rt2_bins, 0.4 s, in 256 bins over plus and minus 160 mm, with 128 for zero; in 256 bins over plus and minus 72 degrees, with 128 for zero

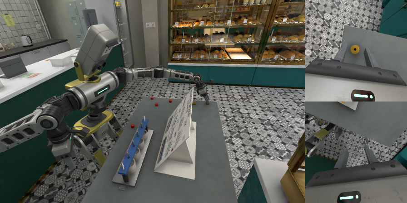R 295 -360 1044, 0 0 -100, 79 -62 0, 49. L 601 567 890, 47 12 -88, 26 -97 0, 51. Base. Camera 783 -521 1529, -46 72 -52, 86 51 -6

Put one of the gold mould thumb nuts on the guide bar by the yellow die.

0 128 128 128 128 128 128 141 128 129 112 128 128 128 137 128 128 128
